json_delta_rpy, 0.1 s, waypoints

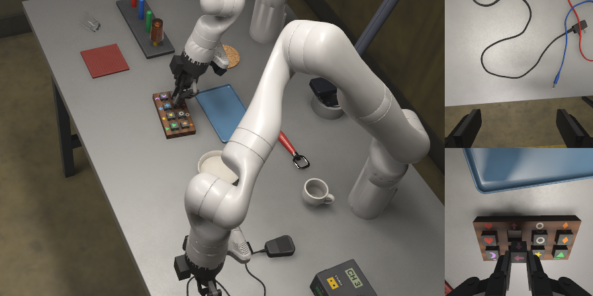R 424 -94 925, 27 -1 -96, 6 100 1, 19. L 583 476 1006, 0 0 -100, 0 100 0, 85. Camera 879 968 2173, -31 -54 -78, -93 36 12

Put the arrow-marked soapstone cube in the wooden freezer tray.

{"right": {"position": {"x": -4.8, "y": -5.3, "z": -4.0}, "rotation": {"roll": -0.2, "pitch": 0.2, "yaw": -0.1}, "grip": 0.11}, "left": {"position": {"x": 0.0, "y": -0.2, "z": 0.1}}}
